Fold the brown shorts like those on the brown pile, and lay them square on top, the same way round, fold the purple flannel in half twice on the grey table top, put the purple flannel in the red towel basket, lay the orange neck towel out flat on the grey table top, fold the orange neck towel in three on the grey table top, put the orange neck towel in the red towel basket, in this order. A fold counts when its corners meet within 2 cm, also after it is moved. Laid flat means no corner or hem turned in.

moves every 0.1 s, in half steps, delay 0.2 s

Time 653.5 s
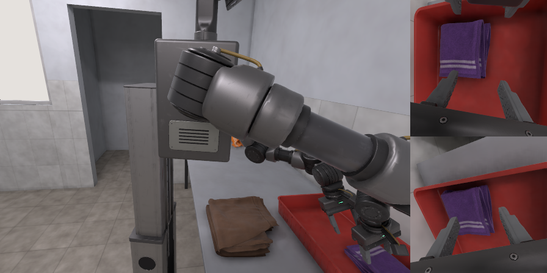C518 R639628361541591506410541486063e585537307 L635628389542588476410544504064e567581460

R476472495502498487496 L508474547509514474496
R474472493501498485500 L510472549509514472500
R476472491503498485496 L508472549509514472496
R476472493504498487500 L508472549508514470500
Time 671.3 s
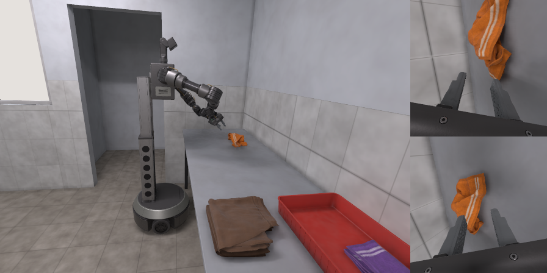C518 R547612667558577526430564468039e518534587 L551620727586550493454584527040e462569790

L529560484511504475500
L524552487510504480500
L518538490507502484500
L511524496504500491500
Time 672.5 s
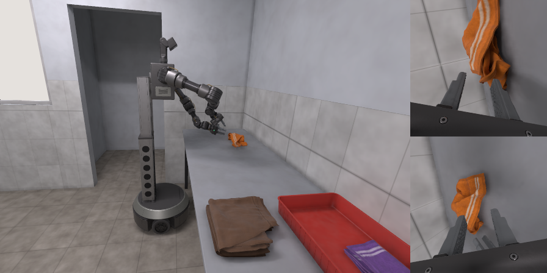C518 R547612667558577526430564468039e518534587 L560638723596528494477589539040e462581765

L514506481510496510500
L521508473515494513500
L525512472517492515500
L527516470518492517492
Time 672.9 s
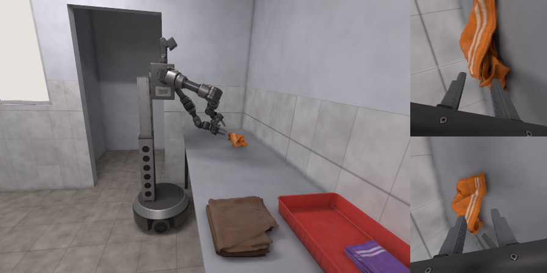C518 R547612667558577526430564468039e518534587 L562639720595532497472586543040e464580763

L527520472517494515500
L525520474513496512500
L524518479
L521514483
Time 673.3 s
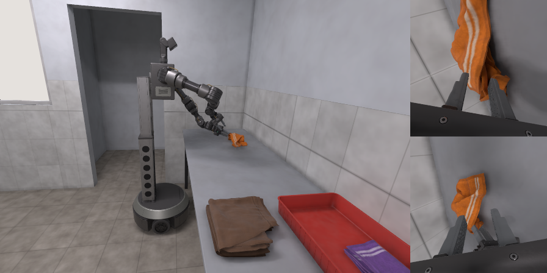C518 R547612667558577526430564468039e518534587 L567643715591541505462577551032e468579753

L514512491
L507506494
hold
hold
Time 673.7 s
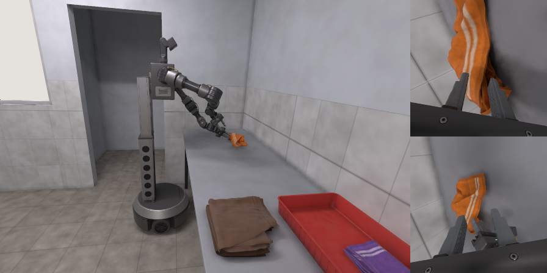C518 R547612667558577526430564468039e518534587 L571646712590542507461576552032e470578743

L500500500
hold
hold
L502498498500500500514
L504494497
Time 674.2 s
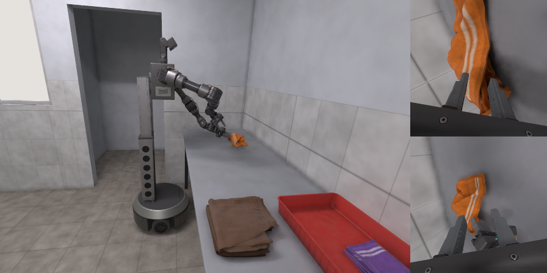C518 R547612667558577526430564468039e518534587 L571646712590542507461576552032e470578742

L503492495
L504492497
L505496497
L508498500
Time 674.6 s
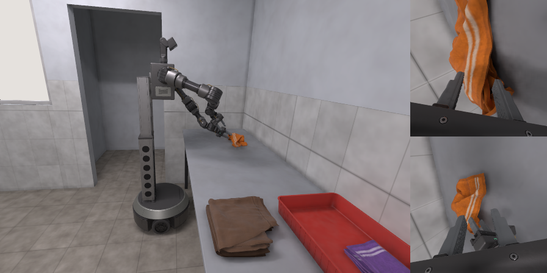C518 R547612667558577526430564468039e518534587 L572645711590542507461576552046e471578742

L512502500
L515502503
L519502502
L519502502
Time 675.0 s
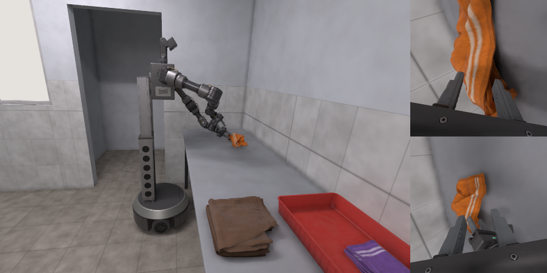C518 R547612667558577526430564468039e518534587 L574645711590542506461576552046e472577741

L520504500
L518504500
L514502499
L510502500e503488456
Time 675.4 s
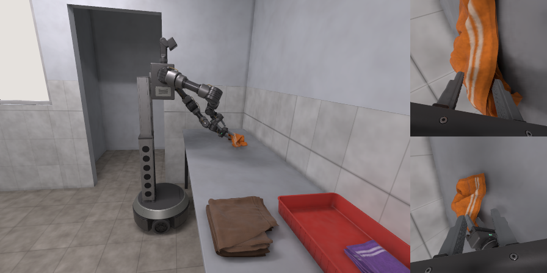C518 R547612667558577526430564468039e518534587 L578645711590542506461576552046e473575734

L506500501
hold
hold
hold
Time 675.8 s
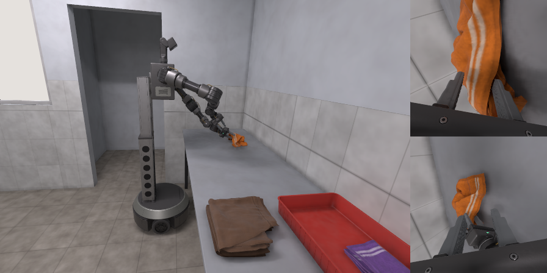C518 R547612667558577526430564468039e518534587 L579645711590542506461576552046e474573726

hold
L496502501
L493506504
L491508506
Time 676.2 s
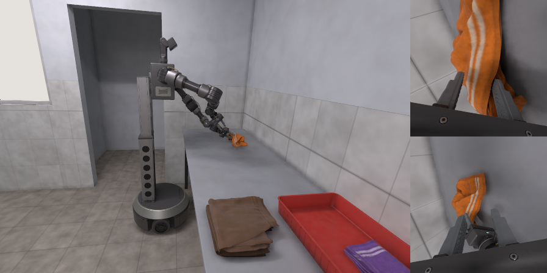C518 R547612667558577526430564468039e518534587 L579646711590542507461576552046e474573726

L495508505e498502500
L499508504e502496489
L505502505e504490481
L507498505e504492487
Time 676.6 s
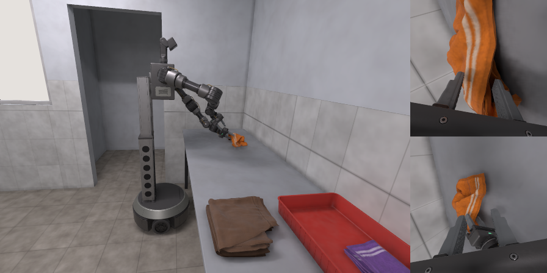C518 R547612667558577526430564468039e518534587 L578647712590542506461576552046e473574728

L505496503500498500500
hold
L500500502
hold
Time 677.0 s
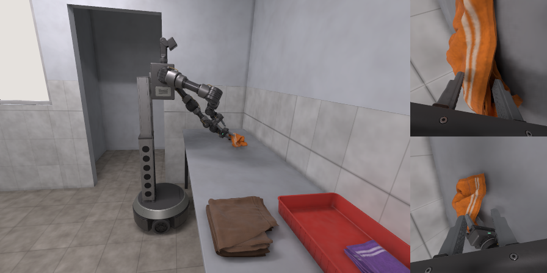C518 R547612667558577526430564468039e518534587 L579647713590542507461576551046e474573725

hold
hold
L502496498e504498511
L504492497e511496524
L508488498e515494534
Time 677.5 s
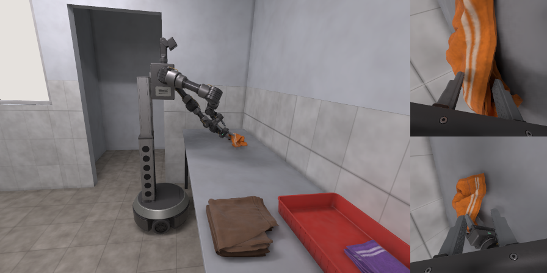C518 R547612667558577526430564468039e518534587 L579647713590542507460576551046e474573725

L508484498e515492534
L510482500e515492534
L510480500e515490532
L511480502e514490530
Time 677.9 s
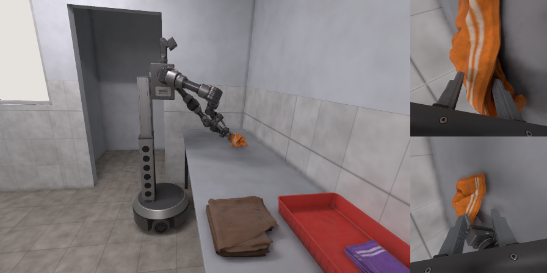C518 R547612667558577526430564468039e518534587 L580645713590542507460576551046e476572730

L508480500
L509480502
L506480501
L507482503
